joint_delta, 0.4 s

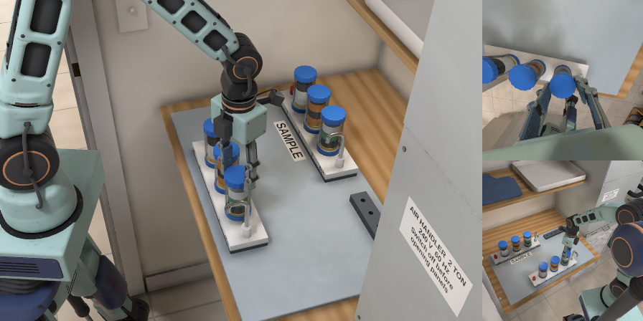R joints -28 16 -5 124 2 41 155, 381 155 162, 0 0 -100, 73 -69 0, 56. Torso joints 424. Base. Camera 430 -692 989, -4 73 -68, 100 6 1

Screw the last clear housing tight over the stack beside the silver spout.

R482501480501509498604496 B500500500
